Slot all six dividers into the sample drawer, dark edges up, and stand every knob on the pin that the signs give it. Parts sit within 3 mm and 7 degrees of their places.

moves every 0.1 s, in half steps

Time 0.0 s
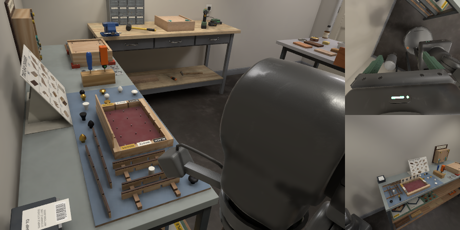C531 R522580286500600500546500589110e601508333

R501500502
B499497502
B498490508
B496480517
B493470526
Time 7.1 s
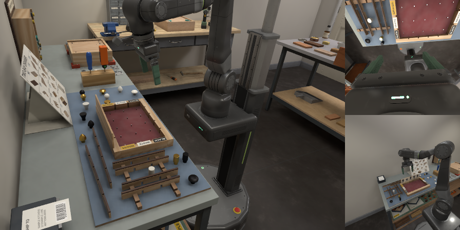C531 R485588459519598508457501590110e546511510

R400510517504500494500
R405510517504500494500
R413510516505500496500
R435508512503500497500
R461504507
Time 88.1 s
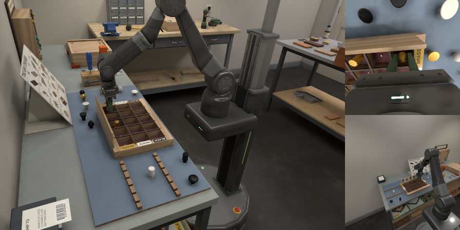C531 R435655509500600500458500591027e501531512

R503508501
R502508499
R502506499
R503504501
hold
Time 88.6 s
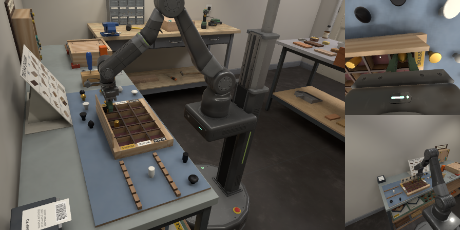C531 R435657509500600500458500591027e500532512

hold
R502500499500500500510
R502500499500500500506
hold
hold
R503488501
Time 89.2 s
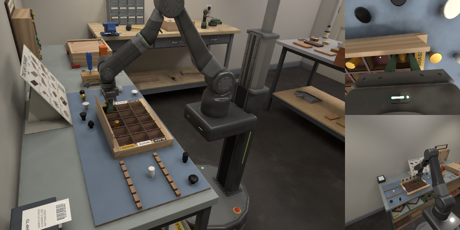C531 R435657509500600500458500591033e500532512

R503470501
R503444501
R502418499
R495408489500502500511
R485412472500508500500
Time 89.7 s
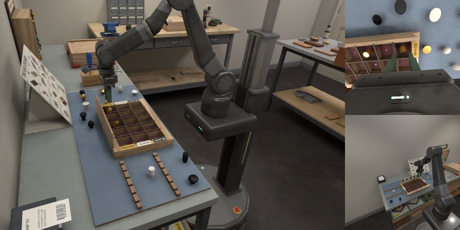C531 R434638508500600500459500591036e508525514

R472436449500514500500
R458468427500520500500
R451494412500526500500
R450506411500528500500
R460528428500522500500
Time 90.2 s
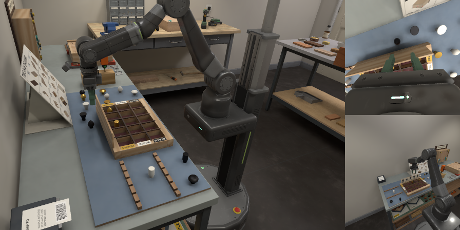C531 R423632488500600500478500597044e504531505

R478560457498510501500
R492570482498504501500
R498554496
R500530500
R503510501
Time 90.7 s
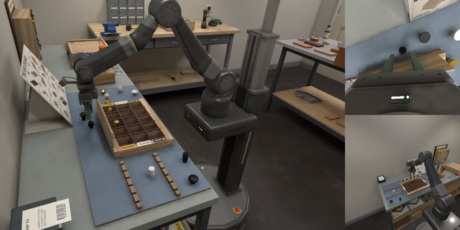C531 R420647482500600500483500599044e497538500

hold
hold
hold
R503512501
R503526501
R503540501
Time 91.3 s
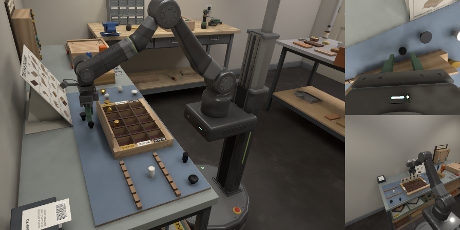C531 R420649482500600500483500599044e496539499

R503544501
R503538501
R503526501
R501512502
hold
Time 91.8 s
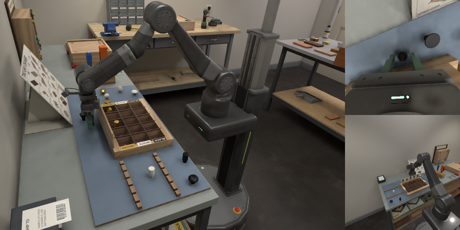C531 R420659482500600500483500599044e492543498

hold
R502498499500500500460
R502498499500500500460
R503500501500500500460
R503500501500500500468
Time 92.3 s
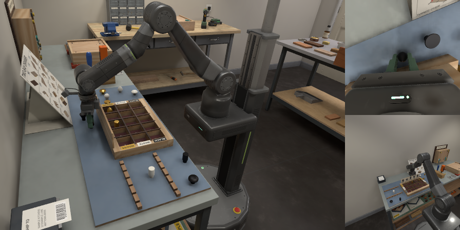C531 R420659482500600500483500599027e492543498

hold
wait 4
R503484501
R503464501
R500436500
R500414500
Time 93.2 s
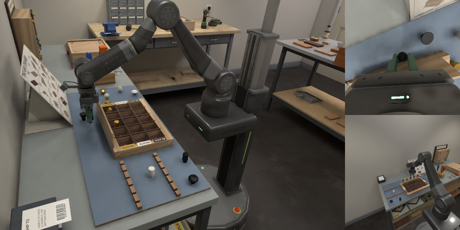C531 R420649482500600500483500599027e495540499

R503402501
R507400506
R519408518500498500500
R534424531500494500500
R554466546500490500500
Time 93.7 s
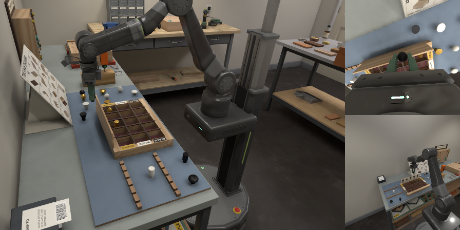C531 R426626487500600500480500598027e506529505

R569508559500488500500
R573526563500488500500
R572528566500488500500
R574528565502488499500
R574526565502488499500
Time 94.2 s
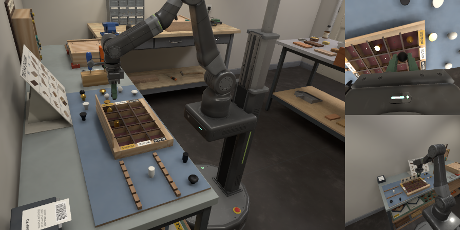C531 R443632503500600500470500595027e518520514

R573526563500488500500
R573530563500490500500
R569536559500490500500
R559544552500488500500
R543552537502492499500
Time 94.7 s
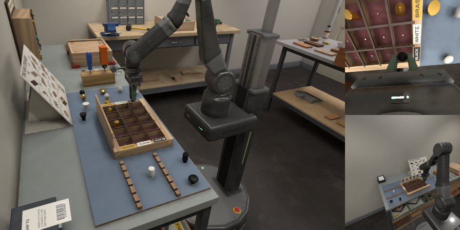C531 R463644521500600499459501591027e525516520

R526554523
R511544510
R505530502
R503516501
hold
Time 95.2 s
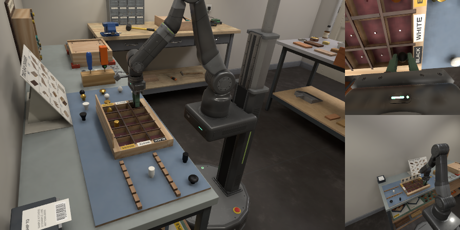C531 R465653523500600500458500591027e518519520

hold
hold
R504500498
R504504498500498500500
R504506498
R502506499
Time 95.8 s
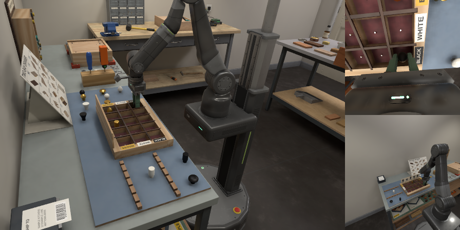C531 R465654523500600500457500590027e518519519

R503506501
R503508501
R502508499
R500508500
hold
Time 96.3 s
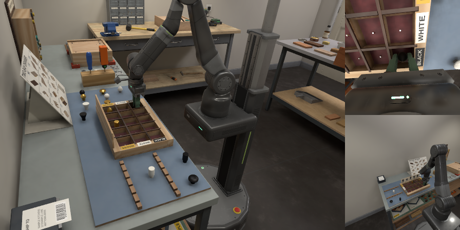C531 R465657523500600500457500590027e516520519

hold
hold
R502500499500500500510
R502500499500500500506
hold
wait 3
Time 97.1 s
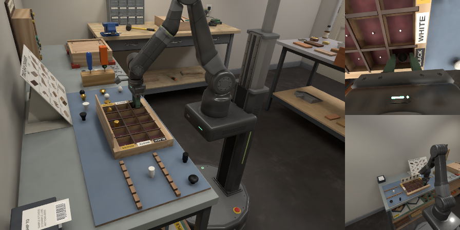C531 R465657523500600500457500590037e515520519

R503488501
R503470501
R497448503
R490428507
R470436520500500500511
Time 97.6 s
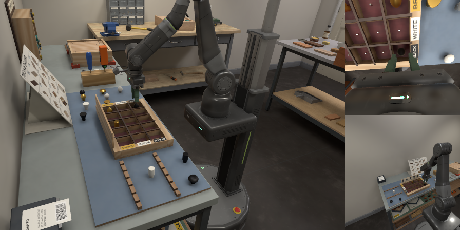C531 R463644524500600500458500591033e523516521

R440468538
R420498550
R414510552
R414510552
R417510553
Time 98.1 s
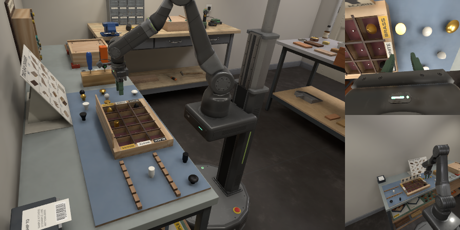C531 R441644538501600500457500590044e510523526

R419512553
R421510549
R437508540
R458504528
R476500515
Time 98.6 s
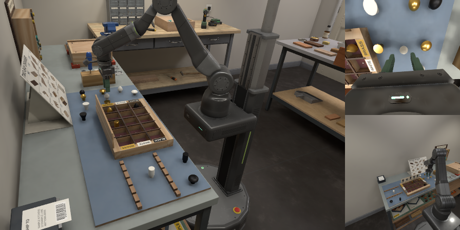C531 R423647549501600500457500590044e496533532

hold
hold
R502498499
hold
R502506499
R504516498
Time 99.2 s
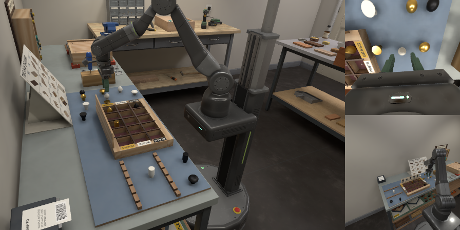C531 R422647549500600500457500590044e495534532

R505530498
R504540498
R502540499
R502530499
R504518498
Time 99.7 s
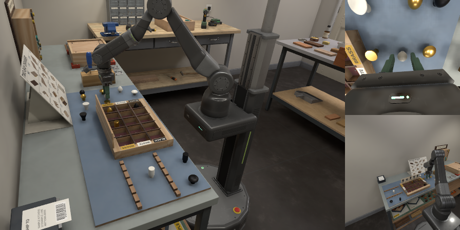C531 R423657549500600500457500590044e490538532

hold
hold
R502498499500500500460
R502498499500500500460
R503498501500500500460
hold
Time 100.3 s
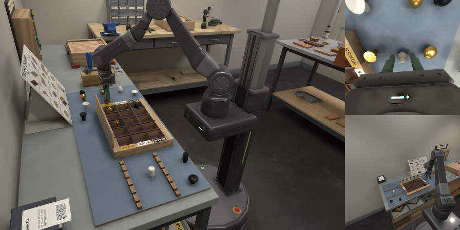C531 R423658549500600500457500590032e490538532

hold
R502498499501500502490
R502498499501500502490
R504498498500500500490
hold
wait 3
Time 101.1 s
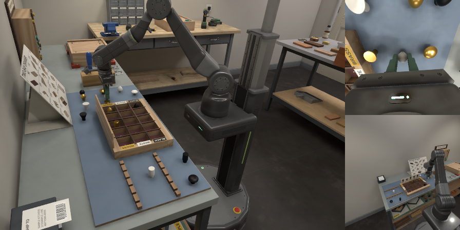C531 R423658549500600500457500590026e490538532

R502482499
R504462494
R514440478
R527432459
R541448435
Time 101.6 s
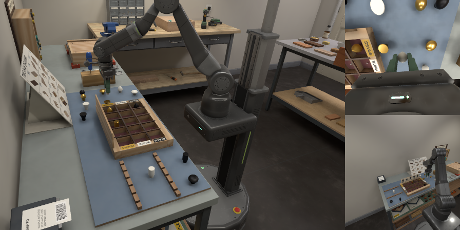C531 R426645543500600500458500591026e498531530

R550472418
R555488409
R555496409
R555498409
R557500408
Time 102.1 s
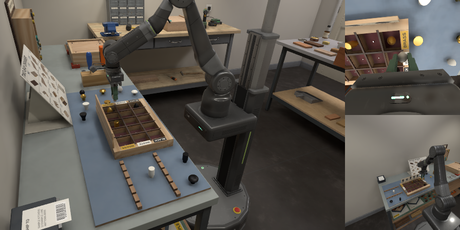C531 R441643518500600501457499591026e510524519

R557500408
R555498409
R555498409
R557498408
R557498408
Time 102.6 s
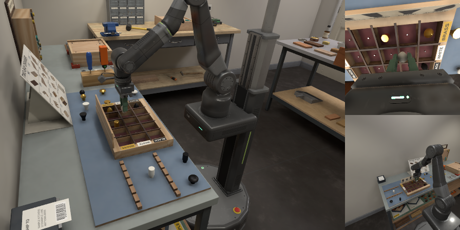C531 R457643492500600501458499591026e520520509

R556498411
R556498411
R556500411
R555502409
R552506412
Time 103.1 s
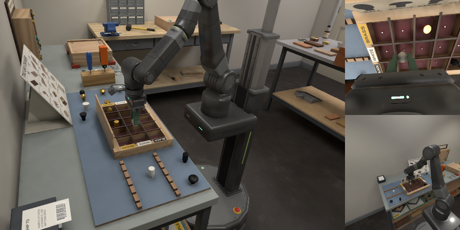C531 R472644467500600501457499591026e529519499

R546522426
R535536442
R519536469
R507528490
R503516501
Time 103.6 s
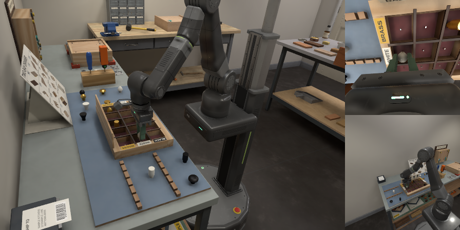C531 R478652456500600500458500591026e529523489

R501504502
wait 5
R502498504
hold
hold
hold
R498502501
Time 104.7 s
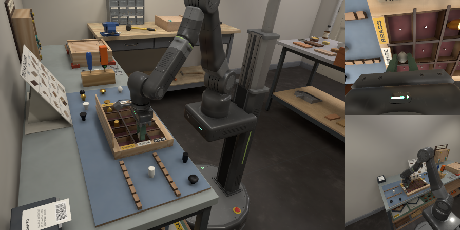C531 R478652457500600500457500590026e529523489

R498506501
R500506500
R501506502
R501508502
R502508504
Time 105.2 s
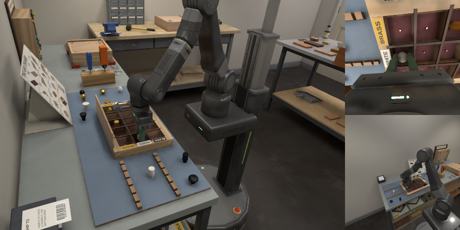C531 R478655456500600500457500590026e527524488

R501508502
R501508502
hold
hold
R503500501500500500510
R503500501500500500507
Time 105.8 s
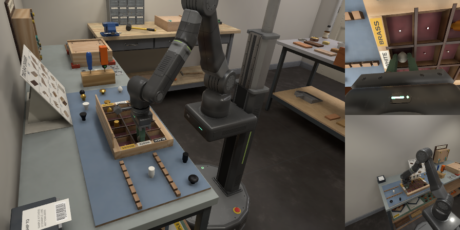C531 R478656456500600500457500591026e527525487

hold
hold
R501496502
R501482502
R502464499
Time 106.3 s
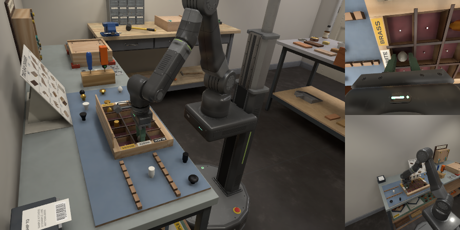C531 R478654456500600500457500590033e527524488

R506446489
R511440471500500500505
R518458443
R525484420
R529498410
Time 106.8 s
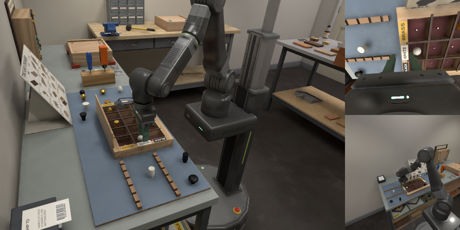C531 R483644442500600501457500591038e534522488

R531498409
R530498412
R528500412
R527502415
R525504425
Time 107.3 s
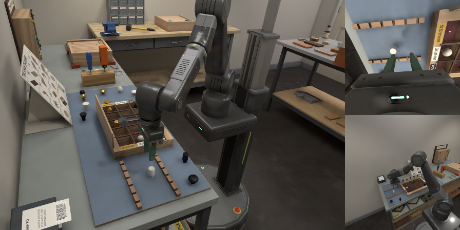C531 R491644417500600501458499591038e537528475

R518510452
R510516478
R504510494
hold
hold
hold
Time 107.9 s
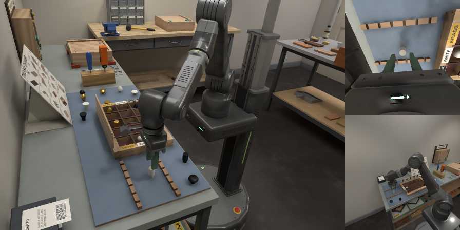C531 R492647412500600500458500591038e537531470

R499518503
R499538503
R500544504
R502536504
R502520504
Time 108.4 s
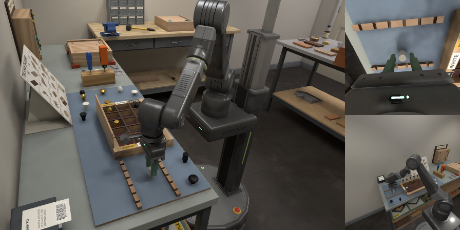C531 R492656412500600500457500591038e535535466

hold
hold
R501498502498500501462
hold
hold
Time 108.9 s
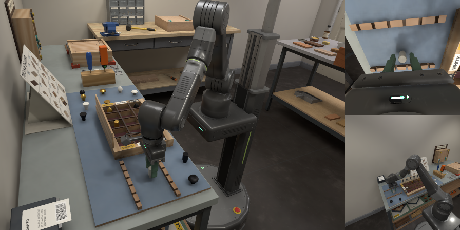C531 R492656412500600500457500591038e535535465

hold
hold
hold
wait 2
R501480502
R499462507
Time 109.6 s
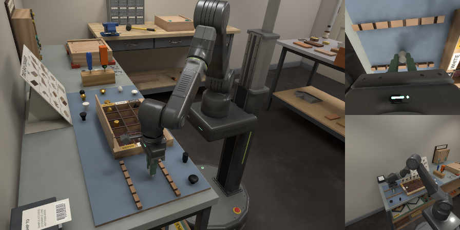C531 R492654412500600500457500591020e535534466

R493444523
R487434543
R478448567
R469472587
R464488595
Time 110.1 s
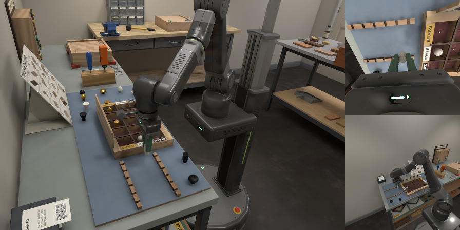C531 R486642428500600499457501591020e536525479

R465496597
R467498596
R467498596
R466498599
R465498597
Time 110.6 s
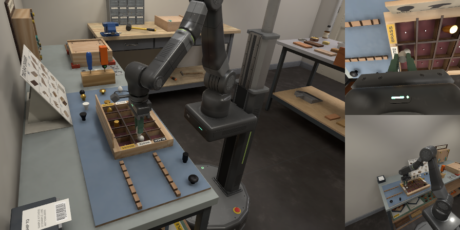C531 R476642455500600499457501590020e532520492

R467500596
R467500596
R466502595
R467506592
R472520579
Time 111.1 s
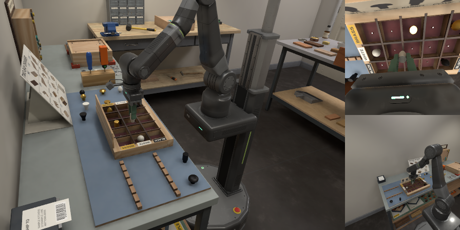C531 R466643480500600499457501590020e528518503

R480534562
R489538534
R497530512
R501516502
R503504501
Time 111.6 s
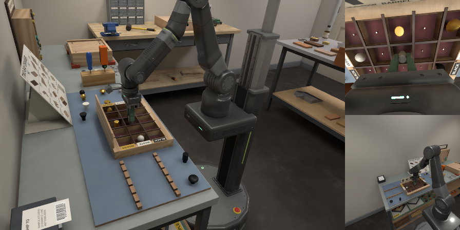C531 R464651487500600500457500590020e521521503

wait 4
R502498499
hold
hold
hold
R503502501
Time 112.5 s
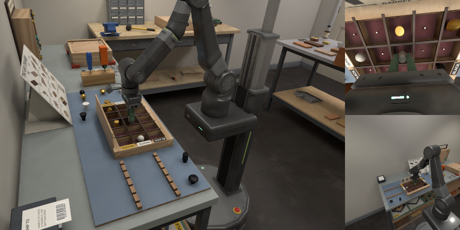C531 R464651486500600500457500591020e521521503

R504504500
R503506501
R501506502
R500508500
R502508499
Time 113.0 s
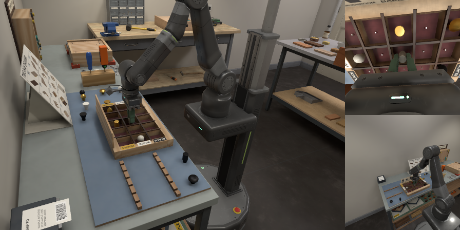C531 R464653486500600500457500591020e520522502

R503508501
R503508501
hold
hold
R501500502
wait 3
R500500500500500500510
